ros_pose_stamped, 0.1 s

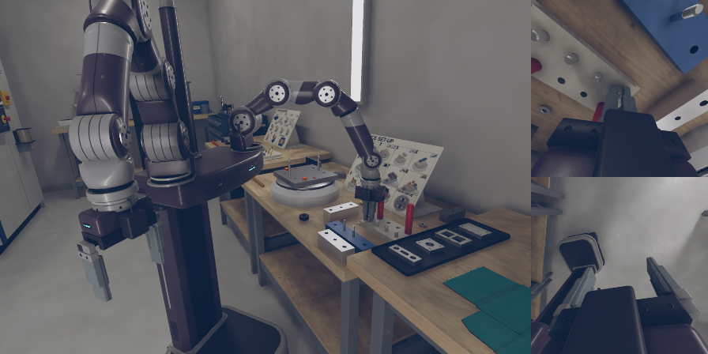R 269 -480 254, 0 0 -100, 0 -100 0, 94. L 486 324 40, 0 0 -100, -99 13 0, 11. Base. Camera 685 -720 537, -50 81 -30, 86 50 -6
right_pose: {position: {x: 0.2695, y: -0.4795, z: 0.2544}, orientation: {x: -1.000, y: 0.000, z: 0.001, w: 0.001}}
right_gripper: {position: 0.0940}
left_pose: {position: {x: 0.4856, y: 0.3240, z: 0.0404}, orientation: {x: -0.659, y: 0.752, z: -0.002, w: 0.000}}
left_gripper: {position: 0.0108}
base: {forward: 0.0000, left: 0.0000, turn_left: 0.000}

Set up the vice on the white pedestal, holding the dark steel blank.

right_pose: {position: {x: 0.2694, y: -0.4794, z: 0.2545}, orientation: {x: -1.000, y: 0.000, z: 0.000, w: 0.001}}
left_pose: {position: {x: 0.4856, y: 0.3246, z: 0.0405}, orientation: {x: -0.659, y: 0.752, z: 0.000, w: 0.000}}
left_gripper: {position: 0.0000}
